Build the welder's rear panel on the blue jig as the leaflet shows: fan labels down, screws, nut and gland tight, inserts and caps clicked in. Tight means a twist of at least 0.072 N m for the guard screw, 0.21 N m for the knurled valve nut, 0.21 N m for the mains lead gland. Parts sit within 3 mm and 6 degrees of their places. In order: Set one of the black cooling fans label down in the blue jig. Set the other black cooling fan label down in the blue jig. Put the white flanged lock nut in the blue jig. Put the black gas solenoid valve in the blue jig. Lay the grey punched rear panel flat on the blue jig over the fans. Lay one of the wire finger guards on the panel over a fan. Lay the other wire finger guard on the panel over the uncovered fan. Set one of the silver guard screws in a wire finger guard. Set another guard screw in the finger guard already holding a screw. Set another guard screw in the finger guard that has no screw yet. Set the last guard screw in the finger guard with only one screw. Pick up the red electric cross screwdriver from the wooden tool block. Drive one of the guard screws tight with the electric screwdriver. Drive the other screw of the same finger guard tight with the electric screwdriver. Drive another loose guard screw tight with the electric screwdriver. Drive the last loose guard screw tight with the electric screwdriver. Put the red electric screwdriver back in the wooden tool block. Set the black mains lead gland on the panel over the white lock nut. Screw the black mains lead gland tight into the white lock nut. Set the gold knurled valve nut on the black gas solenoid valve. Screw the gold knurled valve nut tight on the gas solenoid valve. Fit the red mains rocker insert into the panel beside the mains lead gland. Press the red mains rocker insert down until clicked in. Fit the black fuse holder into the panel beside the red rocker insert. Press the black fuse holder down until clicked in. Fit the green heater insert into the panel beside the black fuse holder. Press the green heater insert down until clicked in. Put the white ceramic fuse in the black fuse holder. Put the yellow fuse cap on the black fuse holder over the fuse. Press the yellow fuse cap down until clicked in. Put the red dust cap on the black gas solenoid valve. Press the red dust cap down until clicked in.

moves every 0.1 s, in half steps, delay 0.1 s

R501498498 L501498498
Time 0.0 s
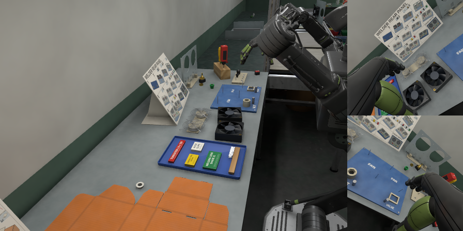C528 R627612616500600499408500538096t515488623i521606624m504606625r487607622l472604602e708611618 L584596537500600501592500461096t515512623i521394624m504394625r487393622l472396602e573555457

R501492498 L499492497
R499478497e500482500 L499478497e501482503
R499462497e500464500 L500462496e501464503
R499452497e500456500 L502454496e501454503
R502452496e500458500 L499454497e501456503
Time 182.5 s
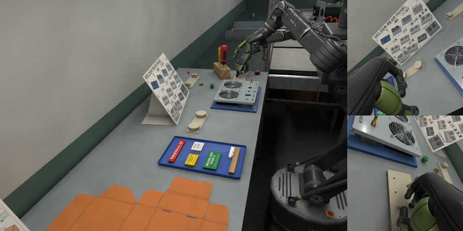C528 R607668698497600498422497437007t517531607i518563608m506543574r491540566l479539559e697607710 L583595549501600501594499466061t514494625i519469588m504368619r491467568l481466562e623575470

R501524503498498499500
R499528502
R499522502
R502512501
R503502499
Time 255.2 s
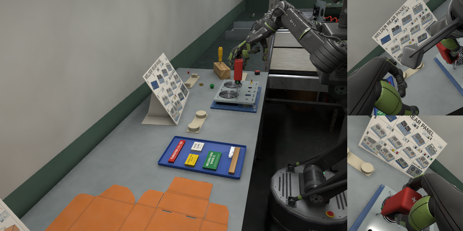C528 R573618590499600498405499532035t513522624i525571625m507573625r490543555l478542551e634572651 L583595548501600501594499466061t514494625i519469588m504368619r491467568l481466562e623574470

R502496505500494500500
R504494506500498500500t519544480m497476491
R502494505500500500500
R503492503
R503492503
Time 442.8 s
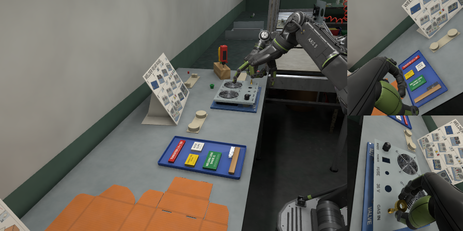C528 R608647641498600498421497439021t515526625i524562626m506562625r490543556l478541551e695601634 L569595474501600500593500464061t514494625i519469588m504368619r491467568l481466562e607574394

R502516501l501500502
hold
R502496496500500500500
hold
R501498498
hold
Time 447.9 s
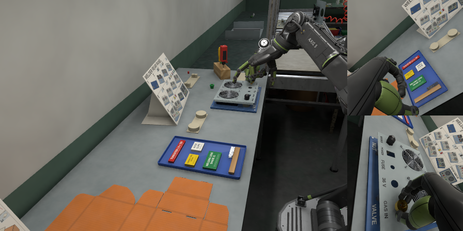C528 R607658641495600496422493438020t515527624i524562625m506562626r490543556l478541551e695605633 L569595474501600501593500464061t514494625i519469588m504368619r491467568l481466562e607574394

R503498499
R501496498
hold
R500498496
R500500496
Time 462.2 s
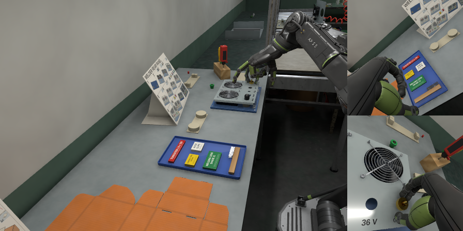C528 R608660641501600502427499569031t515524625i524570626m507570626r490540566l479539559e699593634 L569594474501600501593500464061t514494625i519469588m504368619r491467568l481466562e607574394

R500498500498430504500
R501496503498434504500
R501496503499438502500
R501498503500436500500
R502498501500436500500
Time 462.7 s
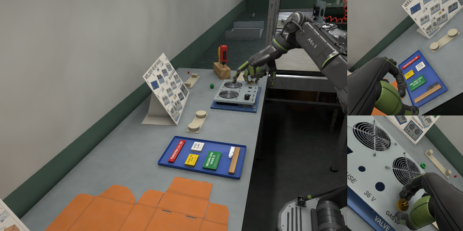C528 R608660641499600500400499510031t515524625i524570626m507570626r490540566l479539559e705594633 L568595474501600501593499464061t514494625i519469588m504368619r491467568l481466562e607574394

R503498499500432500500
R501498498499424502500e455518502
R499496497499418502500
R502498496499442502500
R502496496499476502500
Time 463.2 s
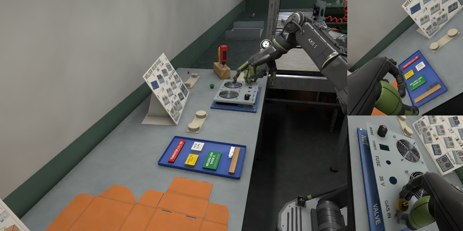C528 R608660642499600499415499447031t515524625i524570626m507570626r490540566l479539559e696597634 L569595474501600500593499464061t514494625i519469588m504368619r491467568l481466562e607575394

hold
hold
hold
R500498500
Rt500507500i500494500m499494500
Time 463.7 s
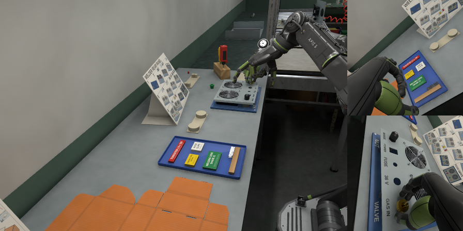C528 R608659641498600498421498438031t515524625i524570626m507570626r490540566l479539559e693598634 L569595474501600501593500464061t514494625i519469588m504368619r491467568l481466562e607575394

hold
Rt500507500i500493500m500494500
Rt500501499i499493499
Rt500504499i499498499m500498499
Rt501509498i499497499m500496498r500501499
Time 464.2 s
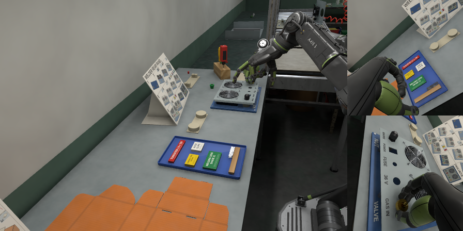C528 R608659641498600499421498438022t515527625i524563626m506565626r490540566l479539559e693598634 L569595474501600500593499464061t514494625i519469588m504368619r491467568l481466562e607575394

Rt502514496i499496498m500494497r500500497l500500497
Rt502515496i499494499
Ri499494498r500500497
Rm499493498r500500497l501501498
R502496496500516500500r500500497l501501498
R502496496501548498500
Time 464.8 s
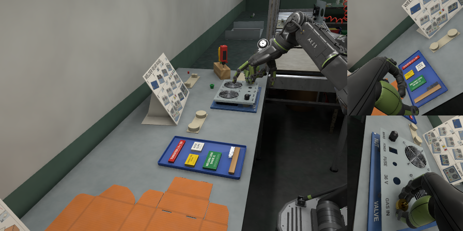C528 R608660642499600499421498438020t515529625i524564625m506565626r490540562l479540556e693598634 L569595474501600500593499464061t514494625i519469588m504368619r491467568l481466562e607575394

R501498498501574498500r500500497l500500498
R503496499502576501500
R503496497502570501500r500501497l500500498
R502496496500568500500
R502496496500568500500
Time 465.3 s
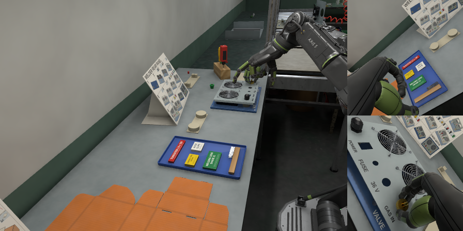C528 R608660641499600500401499490020t515529624i524564625m506565626r491540558l479540553e704596634 L569595474501600501593499464061t514494625i519469588m504368619r491467568l481466562e607575394

R502496496500566500500m500493497r499501499l500501499
R502496496500566500500
R502498496500572500500
R501498498501584498500t502512497m500492497r500502499
R501498498501594498500
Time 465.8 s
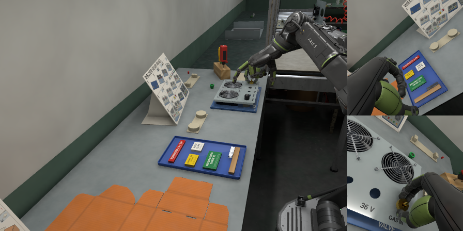C528 R608660641499600501414499550020t514530624i524564625m506566626r490541557l478541552e704596634 L568595474501600500593499464061t514494625i519469588m504368619r491467568l481466562e607575394

R503498499501600498500
R503498499502606496500
R503498499502608496500
R503498499502608496500e394506482
R504498500502608496500
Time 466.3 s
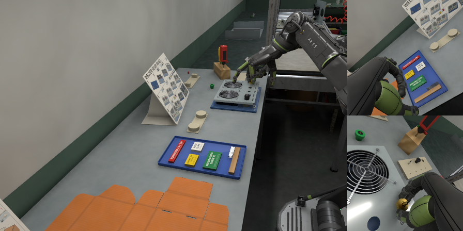C528 R607660641500600502487498599020t515530624i524564625m506565626r490543556l478541551e684598633 L568595474501600500593499464061t514494625i519469588m504368619r491467568l481466562e607575394

R505498498501608498500
R503500497499606497500e417506469
R503500497499594497500e424482470
R503498497501554498500
hold
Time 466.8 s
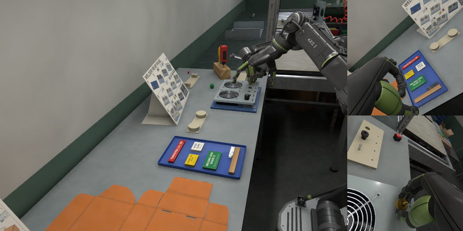C528 R607660641503600501574498567020t516529625i524564625m506564625r490543556l478541551e661598626 L568595474501600500593499464061t514494625i519469588m504368619r491467568l481466562e607575394

R503498497500502500500
hold
R503498497
Rt499508498i499495499m500496499
Rt500502500i500499500m500499500
Rt500498500i500502500m500501500e498492499
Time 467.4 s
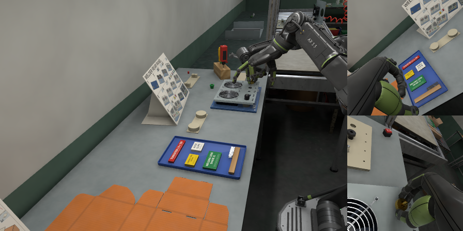C528 R607660641503600501579497561020t516529625i524565626m506564626r490543556l478541551e660598625 L568595474501600500593499464061t514494625i519469588m504368619r491467568l481466562e607575394

Rt500496500i500503500m500504500
Rt500495500i500505500m500505500
hold
Ri500502500r500499504l500499502
Rt499500500l501497503
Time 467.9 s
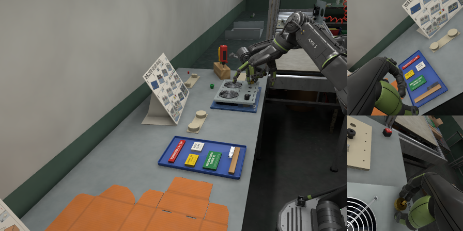C528 R608660641503600501579497562031t516524625i524570626m506569626r490543556l478541551e659597625 L568595473501600501593499464061t514494625i519469588m504368619r491467568l481466562e607575394

Ri499499500r500498507l500498505
hold
R501498498500486500500r500501503l500500503e505488502
R501498498500448500500r500500502
R503496499499412502500r500500502l501500502
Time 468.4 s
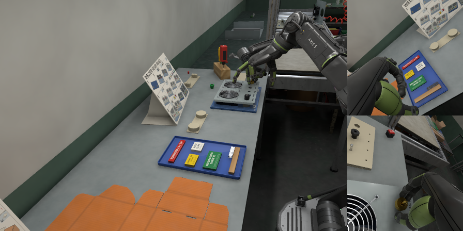C528 R607660641503600501573497568030t515524625i523569626m506569626r490542563l478539557e660596625 L568595474501600501593499464061t514494625i519469588m504368619r491467568l481466562e607575394

R504496500497396501500r500499502e573482529
R504496500499394502500l500500502
R503498499499394502500l500500501
R503500497500394500500
R503496499499394502500
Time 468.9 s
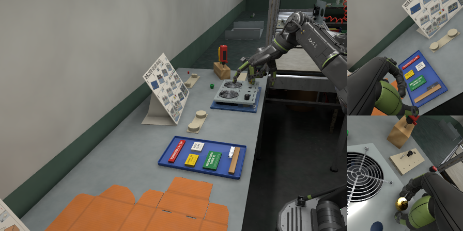C528 R608660641501600502487498599030t515524625i523569626m506569626r490541566l479539559e680593632 L569595474501600501593499464061t514494625i519469588m504368619r491467568l481466562e607574394

R503496499499396502500
R503496499499404502500
R503498499499410502500
R502498501499420502500
R501496503499430502500
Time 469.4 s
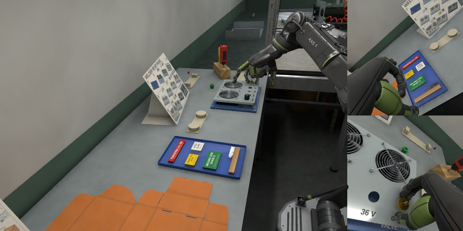C528 R608660641500600502414499551031t515524625i523569626m506570626r490541566l479539559e702594634 L569595474501600501593499464061t514494625i519469588m504368619r491467568l481466562e607574394

R501496503497436501500m500500499
R502496501497436501500
R502498501499436502500
R502498501499436502500
R502498501500432500500
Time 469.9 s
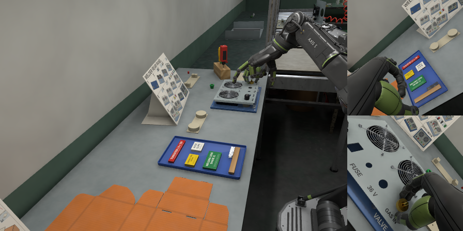C528 R608660641499600500400499494031t515524625i523569626m506570625r490541566l479539559e704594634 L568595474501600500593499464061t514494625i519469588m504368619r491467568l481466562e607574394

R501498498500424500500
R501498498499418502500e443526500
R502496496498440504500
R502498496499474502500
hold
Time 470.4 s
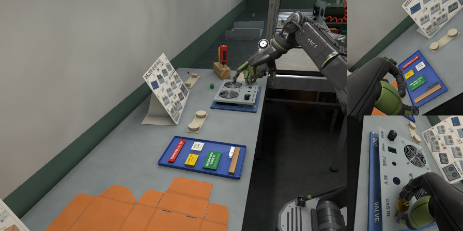C528 R608660641498600498421498439031t515524625i523569626m506570625r490541566l479539559e694598634 L568595474501600500593499464061t514494625i519469588m504368619r491467568l481466562e607574394

hold
hold
hold
hold
R502498501
R502498501
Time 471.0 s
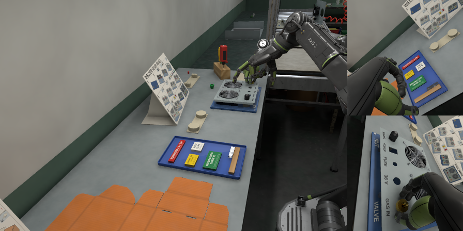C528 R608660641499600498421498438031t515524625i523569626m506570625r490541566l479539559e693598634 L568595474501600500593499464061t514494625i519469588m504368619r491467568l481466562e607574394

hold
hold
Rt500507499i500494499m500496500
hold
Ri500494500m500496501
Rt500499500i500501500m500496500
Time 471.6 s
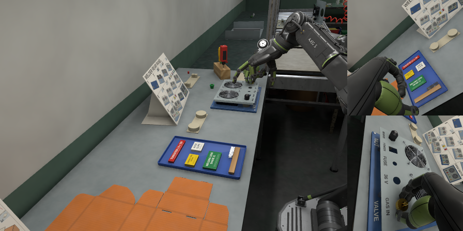C528 R608660642499600499421498438023t515528624i524565625m506566625r490541566l479539559e693598634 L568595474501600500593499464061t514494625i519469588m504368619r491467568l481466562e607574394

Ri500501500m500495500
Rt500502499i500497499m500499499
Rt501508498i500495499m500498499r500500499l500500499
Rr500500497l501500497
Rt501508498i499496499m500497499
Rt501508498r500500497l501501497
R501498498500512500500i499495499r500500497l500500498
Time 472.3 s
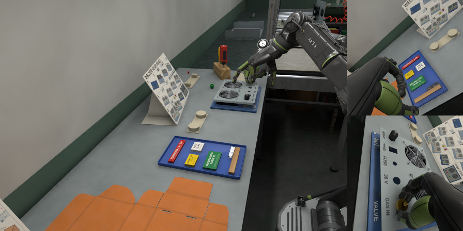C528 R608660642499600499421498438021t515528624i524564625m506565625r490541563l479539557e693598634 L568595474501600500593499464061t514494625i519469588m504368619r491467568l481466562e607574394

R502498496500544500500l500500498
R502498496501572498500t501509498r500500497l500500498
R502496496503578499500m500496499l500501498
R502498496502572501500t502510498i499495499m500495498r500501497l500501498
R501498498500566500500t503511498i499494499l500501498
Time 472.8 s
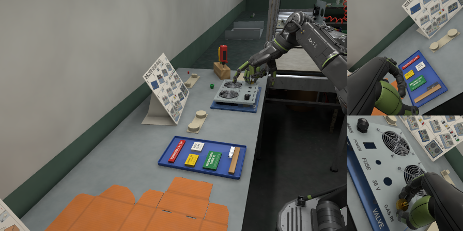C528 R608660642499600500401499483021t514529624i524564625m506565625r491541559l479540553e702597634 L569595474501600501593499464061t514494625i519469588m504368619r491467568l481466562e607574394

R502498496500566500500r499501498
R502498496500566500500i499494498l500501499
R502498496500568500500
R502498496500572500500r500501499l500501499
R501498498501582498500
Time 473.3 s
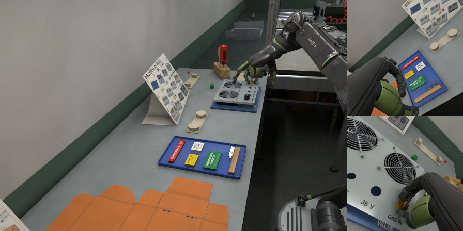C528 R608660642499600501410499543020t514529624i524564625m506566625r490542557l478541551e705596633 L568595474501600500593499464061t514494625i519469588m504368619r491467568l481466562e607574394

R499498497501592498500
R499498497501600498500e422504502
R501498498501606498500
R501498498501608498500
R501500498502608496500e396508483
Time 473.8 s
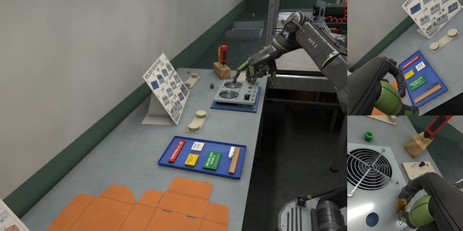C528 R607660641500600501476499597020t515529624i524564625m506565625r490542556l478542551e690598634 L568595474501600500593500464061t514494625i519469588m504368619r491467568l481466562e607574394

R501500498502608496500
R501498498502606496500
R503500499499608497500e409508467
R503500497499596497500e424484470
R503498497499560497500
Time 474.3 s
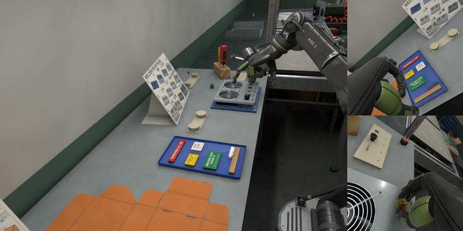C528 R607660641502600501567498574020t515529624i524564625m506565625r490542556l478542551e665601628 L568595474501600500593500464061t514494625i519469588m504368619r491467568l481466562e607574394

hold
hold
hold
Rt501507498i499495499m500497499
Rt500502500i500499500m500499500e496496498
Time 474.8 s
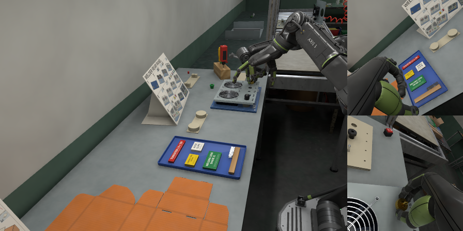C528 R607660641503600501579498562020t516529624i524564625m506565625r490542556l478542551e660599625 L569595474501600500593500464061t514494625i519469588m504368619r491467568l481466562e607575394

Rt500499500i500501500m500502500
R501500498t500497500i500503500m500504500
Rt500496500i500504500m500504500
Rm500502500
Rr500499502l500499501
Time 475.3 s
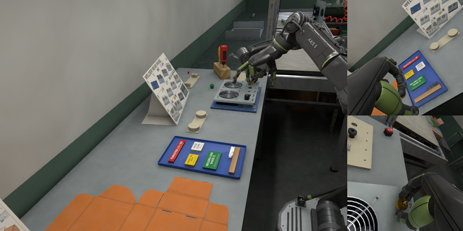C528 R607660641503600501579497562028t516526625i524568626m506569625r490542556l478542551e659598625 L568595473501600501593499464061t514494625i519469588m504368619r491467568l481466562e607574394

Rr500499504l500498504
Ri499500500l501497504e498494499
Rm500501500r500499506l501499505
R501496498500490500500r500499506l501500505e502486501
R503496499500452500500l501500504e523482513
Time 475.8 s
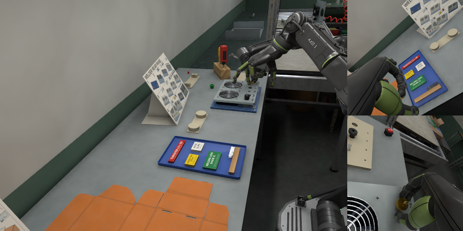C528 R607660641503600501578497563030t516524625i524569626m506569625r490541562l478539556e659597625 L568595473501600501593499464061t514494625i519469588m504368619r491467567l481466562e607575394

R504498502500416500500t499500500l500500502
R504498500499398502500l500500501
R505496498499394502500
R505496498499394502500
R503498499499394502500
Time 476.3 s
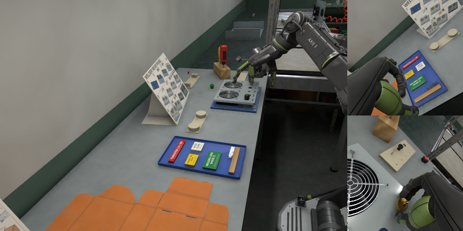C528 R607660641502600502508498600030t515524625i523569626m506570625r490540566l478539559e674594631 L569595473501600501593500464061t514494625i519469588m504368619r491467567l481466562e607574394

R503498499499394502500
R503498499499396502500
R503496499499402502500
R504496502499408502500
R504498502499418502500
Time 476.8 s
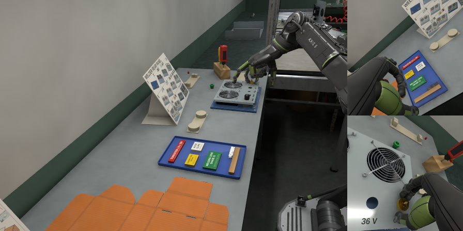C528 R608660641500600502424499565030t515524625i523569626m506570625r490540566l478539559e698594634 L569595474501600501593499464061t514494625i519469588m504368619r491467567l481466562e607574394

R501498503499430502500e525494498 Le500500500
R501496503497436501500
R501496503499438502500
R502498501499436502500
R502498501499436502500
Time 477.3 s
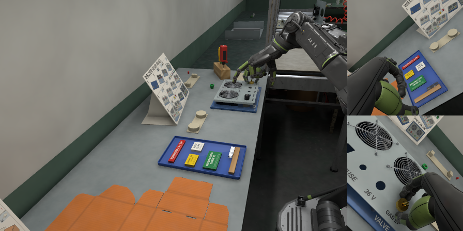C528 R608660642499600500400499507030t515524625i523569626m506570625r490540566l478539559e705594633 L568595474501600500593499464061t514494625i519469588m504368619r491467567l481466562e607574394

R502496501500434500500
R501498498500424500500e459520503 Le501500498
R500498496499416502500
R502498496498436504500
R501496498499472502500
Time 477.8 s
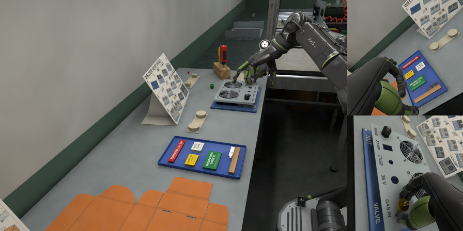C528 R608660642499600499418498443030t515524625i523569626m506570625r490540566l478539559e696597634 L568595474501600501593500464061t514494625i519469588m504368619r491467567l481466562e607574394

hold
hold
hold
R501498498500500500500
Rt500506500i500494500m500495500
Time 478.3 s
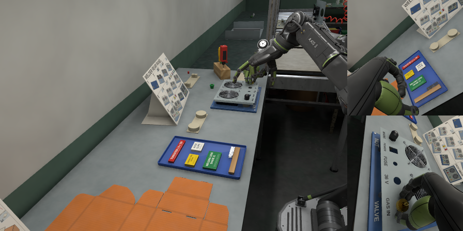C528 R608660642499600498421498438030t515524625i523569626m506570625r490540566l478539559e693598634 L569595474501600501593500464061t514494625i519469588m504368619r491467567l481466562e607574394

hold
Rt500506500i500494500m500495500
Rt500500499i500494500m500495500
Rt501504499i500497499m500499499
Rt501509498i500496499m500497499r500500499l501500499
Rt501514497i499495498m500496498r500500497l501500497
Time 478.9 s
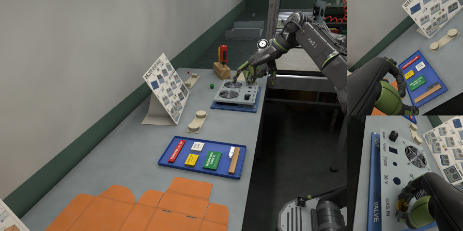C528 R608660641499600498421498438022t515527625i524563626m507565625r490540566l478539559e693598634 L568595474501600500593499464061t514494625i519469588m504368619r491467567l481466562e607574394

R503496499t501514496
Rt501514496i499493498m499495498r500500497l501500497
Rm499494498r500500497l500500498
R501496498500510500500t501513497l500500498
R501496498500540500500r500500497l500500498
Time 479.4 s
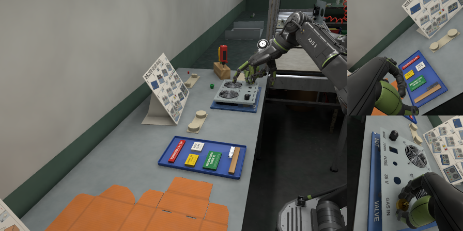C528 R608660642499600498421498439020t515529624i524563626m506565625r490540561l479539555e693598634 L568595474501600500593499464061t514494625i519469588m504368619r491467567l481466562e607574394

R501496498503568499500
R501496498503576499500r500501497l500501498
R501496498502572501500
R501496498499568502500
R501496498500566500500t502512497r499501499l500501498
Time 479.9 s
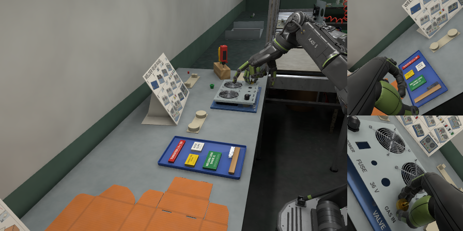C528 R608660642499600500400499493020t514529625i524563626m506565625r491541558l479540553e703596634 L569595474501600501593500464061t514494625i519469588m504368619r491467567l481466562e607574394

R502498496500566500500t502509498i498495498m500496498
R502496496500566500500t503510497i498494498m500495498l500501499
R501496498500570500500t503511497m500494498r500501499
R500498500500582500500t502511497i499493498m500492497
R500498500501590498500t501509498i499494498m500493498r500502499
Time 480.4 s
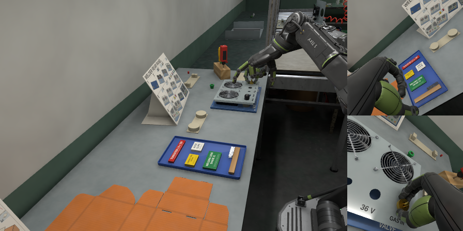C528 R607660641499600501415499553019t515530624i524563626m506566625r490542556l478542551e704596634 L568595474501600500593499464061t514494625i519469588m504368619r491467567l481466562e607574394

R502498501501598498500t501507498
R503498499503604499500m500494498
R503498499503606499500i499495499
R503498499501606498500t500509498i499494499e399508485
R503498499501606498500t500508499i499495499
